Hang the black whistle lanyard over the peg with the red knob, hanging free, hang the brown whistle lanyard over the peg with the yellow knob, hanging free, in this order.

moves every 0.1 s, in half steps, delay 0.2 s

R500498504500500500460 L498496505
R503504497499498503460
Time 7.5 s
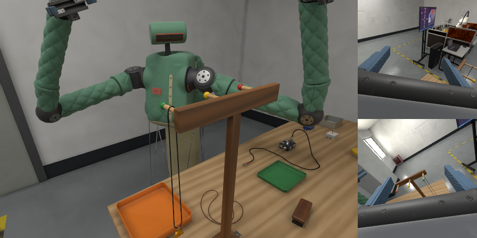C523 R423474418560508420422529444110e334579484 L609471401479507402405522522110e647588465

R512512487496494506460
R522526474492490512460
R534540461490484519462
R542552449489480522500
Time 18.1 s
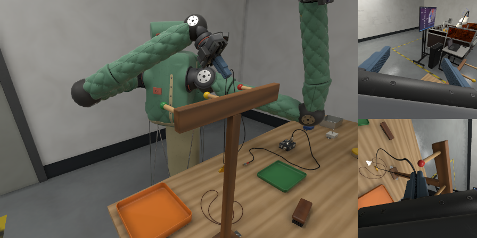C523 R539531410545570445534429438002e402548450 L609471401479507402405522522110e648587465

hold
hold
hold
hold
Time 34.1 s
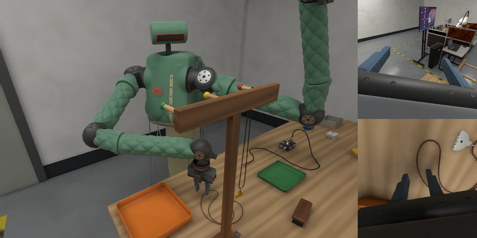C523 R519659417502600504586500449036e398602457 L609471401479507402405522522110e648587465

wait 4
R501496502
hold
hold
hold
R498498501500500500497
R501502502
R503506503
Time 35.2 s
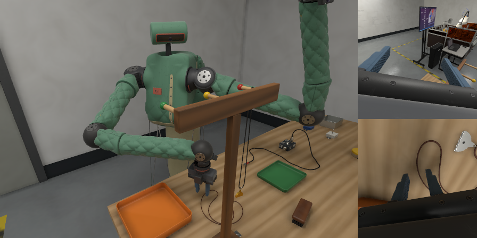C523 R519659417502600504586500449036e398602457 L609471401479507402405522522110e648587465

R503506503
R501506502502500499497
R499506503
R499504503500500500497
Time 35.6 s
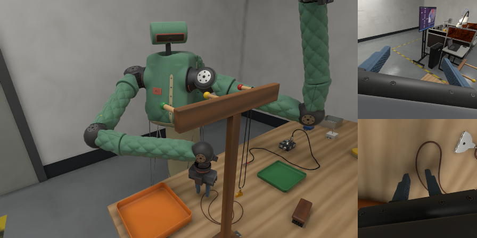C523 R520660417502600504586500449029e399603457 L609471401479507402405522522110e648587465

R499502503
R499502503500500500497
R499502503
R499502503500500500497
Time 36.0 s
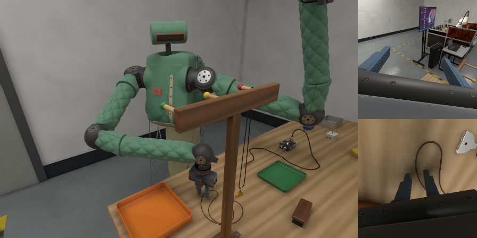C523 R520662417503600505586500449023e399603457 L609471401479507402405522522110e648587465

R499502503
R499502503
R499502503
R499502503
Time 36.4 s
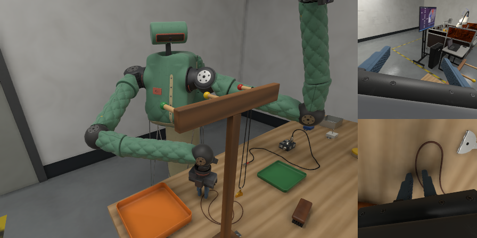C523 R520663417502600505586501449021e400604458 L609471401479507402405522522110e648587465

R499502503
R499496503500500500497
hold
hold
hold
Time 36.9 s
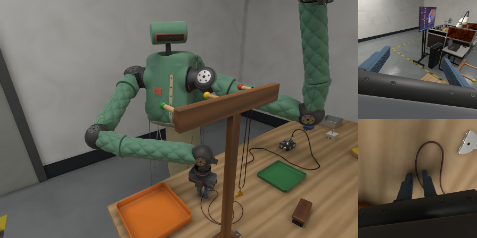C523 R520663417503600505586501449021e400604458 L609471401479507402405522522110e648587465

hold
L498496505
R499498503
R501500502
R501502502497500499497
R499502503497500499497
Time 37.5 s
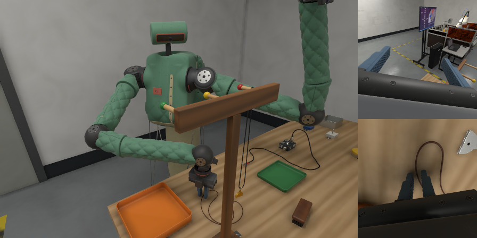C523 R520663417502600505586501449017e400604458 L609471401479507402405522522110e648587465

R499502503500500500500
R501502502500500500497
R501502502500500500497
R499502503500500500497
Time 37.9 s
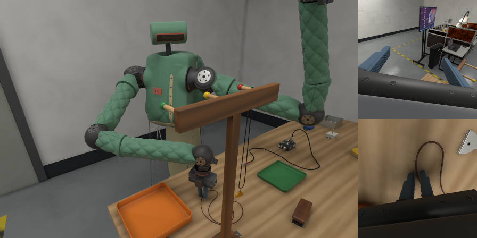C523 R520663417502600504586500449011e400604457 L609471401479507402405522522110e648587465

hold
R497502503502500499497
hold
R497502503500500500500
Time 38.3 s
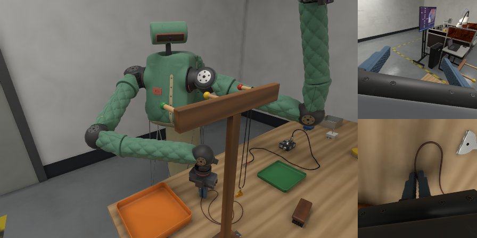C523 R520663417503600505586500449002e400604458 L609471401479507402405522522110e648587465

R497498503
R497488503
R497474503
R499454503
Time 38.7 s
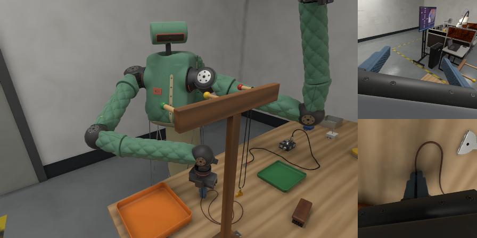C523 R520663417503600505586500449002e399603457 L609471401479507402405522522110e648587465

R499444503
R501450502
R501468502
R499482503
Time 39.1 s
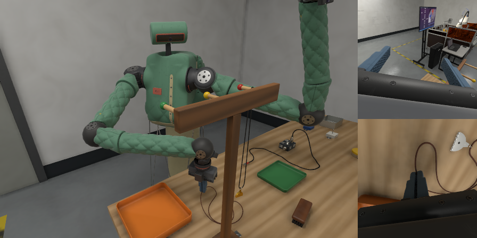C523 R520653417503600505586500449002e399598456 L609471401479507402405522522110e648587465

hold
hold
R499494503
R501484502497502499500
R501470502496504495500
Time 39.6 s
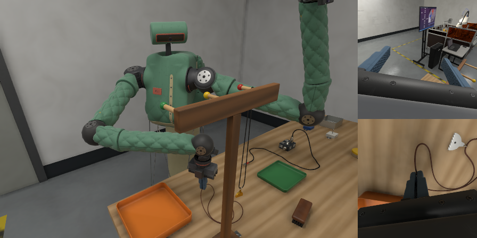C523 R520651417503600505586500449002e399597456 L609471401479507402405522522110e648587465

R501456504493506492500
R501446504492508490500e496496500
R503444503492506490500
R503444501490506491500
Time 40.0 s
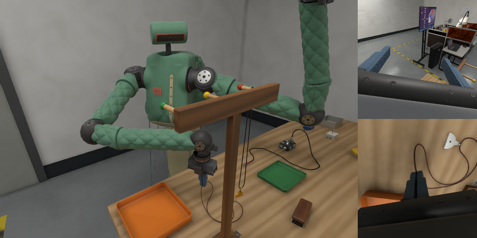C523 R520644417507600500584495446002e396595456 L609471401479507402405522522110e648587465

R503432501487510490500
R503416501486512486500
R503400501485512484500
R503394501484512483500e490478497
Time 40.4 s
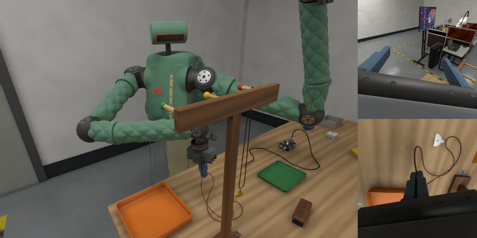C523 R521631416514599492579484441002e392590455 L609471401479507402405522522110e648587465

R502390499483514483500
R499390498483514483500
R497390497484512483500
R494390496485512484500
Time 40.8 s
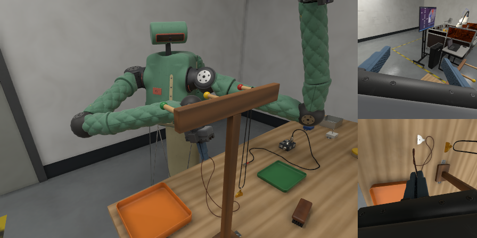C523 R522608416525594478570467437002e387583455 L609471401479507402405522522110e648587465

R491388495485512484500e499468496
R491390493485512484500e497470497
R486392491486512486500e497466497
R482390488487510488500
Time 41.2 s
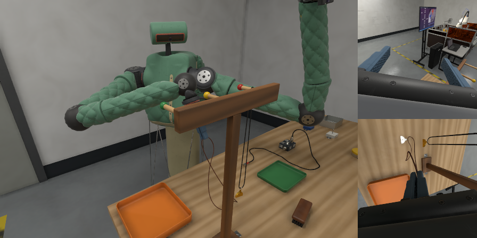C523 R520585414533588465560452436002e384575455 L609471401479507402405522522110e648587465

R481394484487510488500
R479392480489510487500
R481398473489508489500
R484406465490506491500e509466496
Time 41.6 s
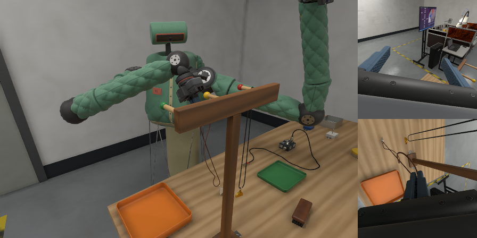C523 R517561411538580454549440437002e381565455 L609471401479507402405522522110e648587465

R485420463493506492500e511476496
R486434465493506494500e507482497
R485440474493504494500
R487444484493504494500
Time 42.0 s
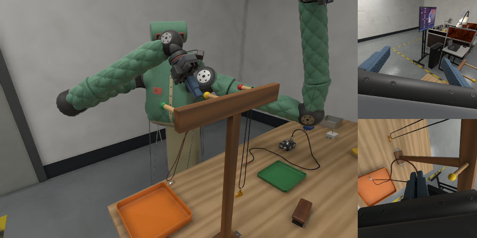C523 R513543403540575447542434438002e381558455 L609471401479507402405522522110e648587465

R488452481
R492456473497502497500
R495470472497502497500
R499486477
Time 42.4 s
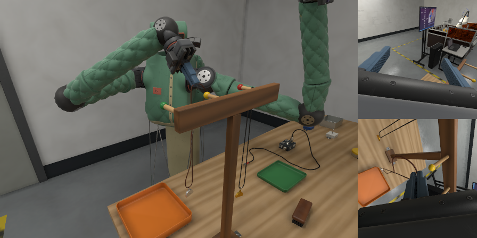C523 R511532397541572444538430439002e381553455 L609471401479507402405522522110e648587465

R499492487
hold
hold
hold
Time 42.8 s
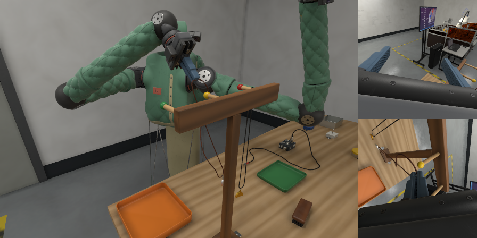C523 R511529392542571443537429440002e382552454 L609471401479507402405522522110e648587465

hold
hold
R500498504
R500498504
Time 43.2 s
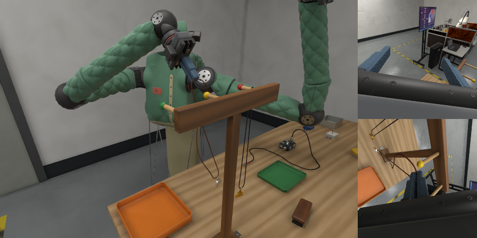C523 R511529392542571443537429440002e382552454 L609471401479507402405522522110e648587465

hold
hold
hold
hold
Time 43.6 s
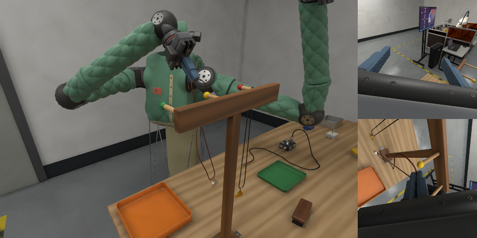C523 R511529392541571443537429440002e382552454 L609471401479507402405522522110e648587465

hold
hold
hold
hold
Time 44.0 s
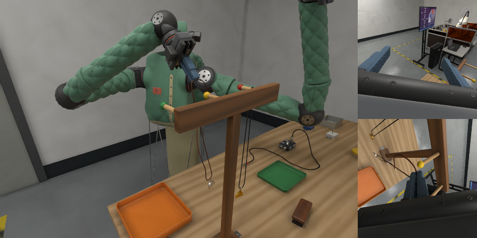C523 R511529392541571443537429440002e382552454 L609471401479507402405522522110e648587465

hold
hold
hold
hold
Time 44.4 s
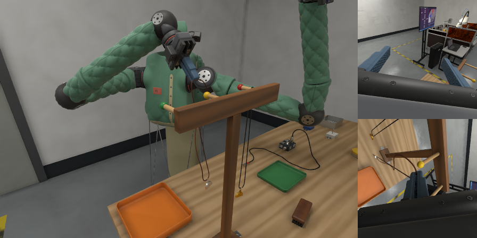C523 R511529392541571443537429440002e382552454 L609471401479507402405522522110e648587465

hold
hold
hold
hold
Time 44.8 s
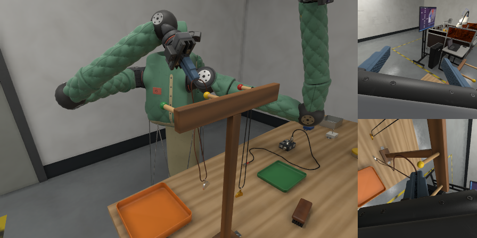C523 R511529392541571443537429440002e382552454 L609471401479507402405522522110e648587465

hold
hold
hold
hold
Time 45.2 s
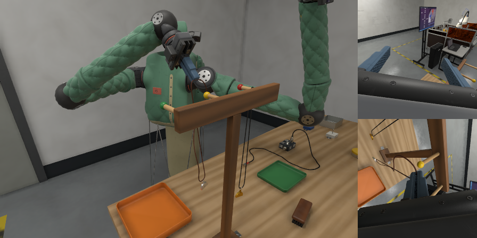C523 R511529392541571443537429440002e382552454 L609471401479507402405522522110e648587465

hold
hold
hold
hold
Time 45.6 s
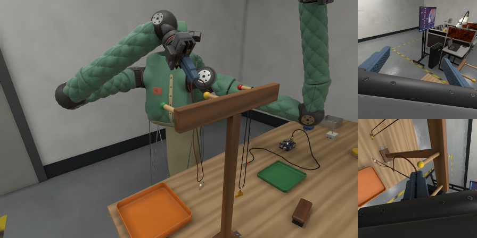C523 R511529392541571443537429440002e382552454 L609471401479507402405522522110e648587465

hold
hold
hold
hold
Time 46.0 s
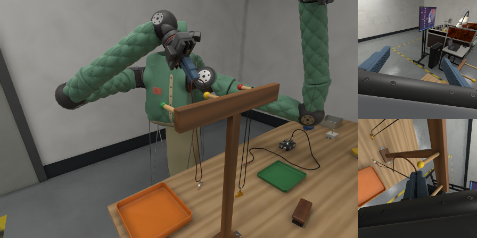C523 R511529392541571443537429440002e382552454 L609471401479507402405522522110e648587465

hold
hold
hold
hold
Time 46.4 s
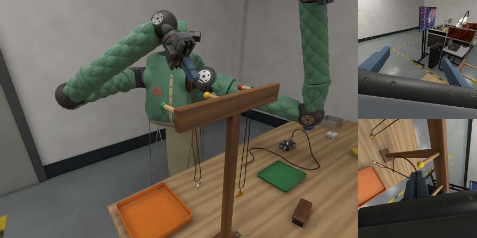C523 R511529392541571443537429440002e382552454 L609471401479507402405522522110e648587465

hold
hold
hold
hold
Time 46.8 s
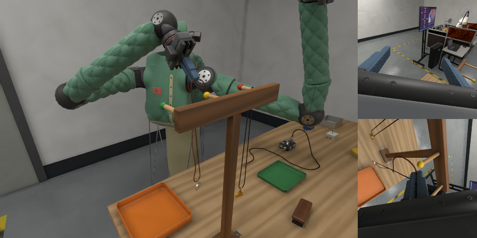C523 R511529392541571443537429440002e382552454 L609471401479507402405522522110e648587465

hold
hold
hold
hold
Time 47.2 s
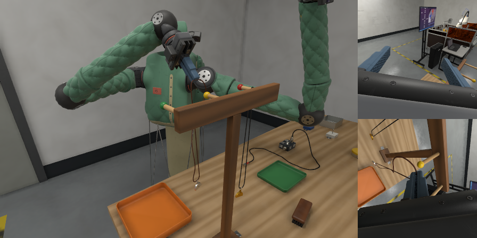C523 R511529392541571443537429440002e382552454 L609471401479507402405522522110e648587465

hold
hold
hold
hold
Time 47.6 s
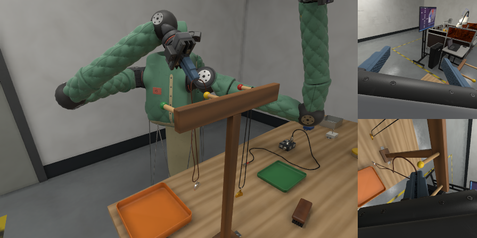C523 R511529392541571443537429440002e382552454 L609471401479507402405522522110e648587465

hold
hold
hold
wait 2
R499496496
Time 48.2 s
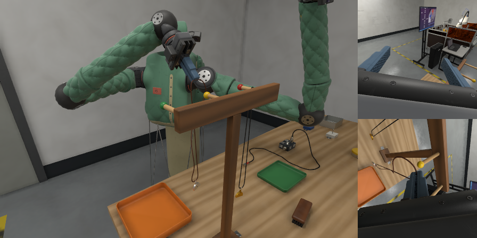C523 R511529392541571443537429440002e382552454 L609471401479507402405522522110e648587465

R499496487
R503496480
R507496476
R513496473
R516496474
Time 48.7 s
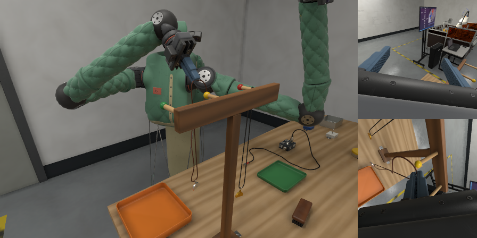C523 R511529388541571443537429440002e384551454 L609471401479507402405522522110e648587465

R518496476
R516496476
R516496476
R518496476e541506490
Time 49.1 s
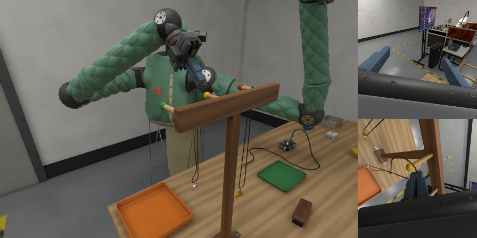C523 R515529382541571443537429440002e389550453 L609471401479507402405522522110e648587465

R516498474501500497500
R510502470502500495500
R503506469505500491500
R495518472508500488500
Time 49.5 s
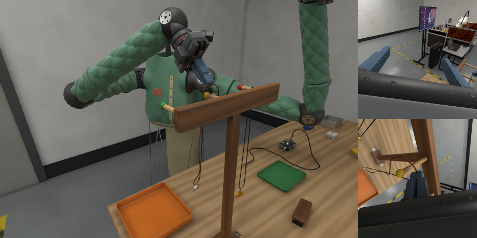C523 R519530375542571443536430439002e394551451 L609471401479507402405522522110e649587466

R493520481507500486500
R492520490507500486500
R496516500506500489500
R499506503
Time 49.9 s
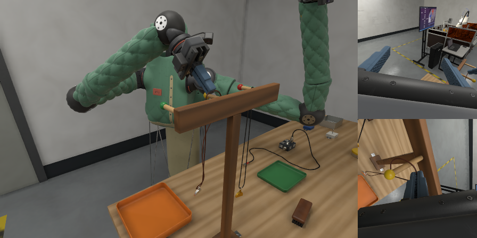C523 R519534369548570448531430435002e394558451 L609471401479507402405522522110e649587466

R500500504501500497500
hold
hold
hold
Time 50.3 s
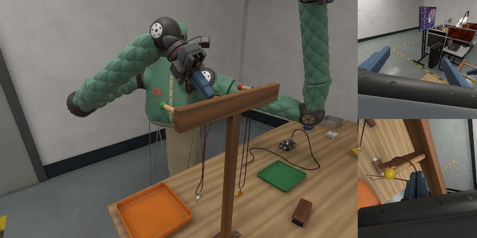C523 R518536369551569449528431433002e394560451 L609471401479507402405522522110e648587466

hold
hold
hold
R498494505
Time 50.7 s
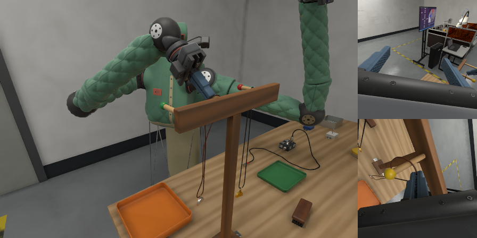C523 R518536369551569449528431433002e394560451 L609471401479507402405522522110e648587466

hold
hold
hold
hold
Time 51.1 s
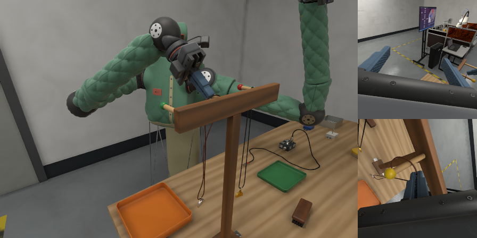C523 R518536369551569449528431433002e394560451 L609471401479507402405522522110e648587466

hold
hold
hold
hold
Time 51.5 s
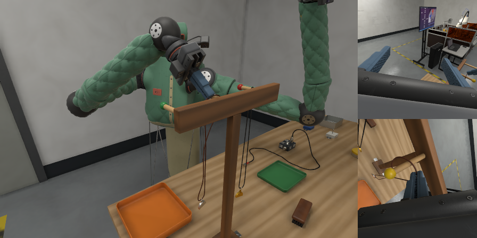C523 R518536369551569449528431433002e394560451 L609471401479507402405522522110e648587466

hold
hold
hold
hold
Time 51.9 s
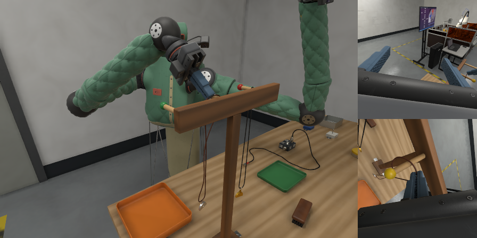C523 R518536369551569449528431433002e394560451 L609471401479507402405522522110e648587466

hold
hold
hold
hold
